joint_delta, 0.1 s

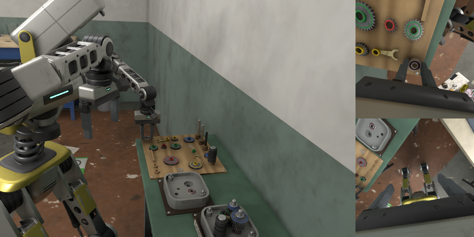R joints 115 24 -81 116 -61 96 -84, 289 -37 288, 0 0 -100, 0 -100 0, 110. L joints 89 115 -115 136 -109 72 -32, 198 408 26, 0 0 -100, -82 -57 0, 31. Torso joints 390. Base. Camera 719 -609 621, -32 86 -40, 93 37 5

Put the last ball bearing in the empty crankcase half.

R500500500499500500499500 L530496561524554574512490
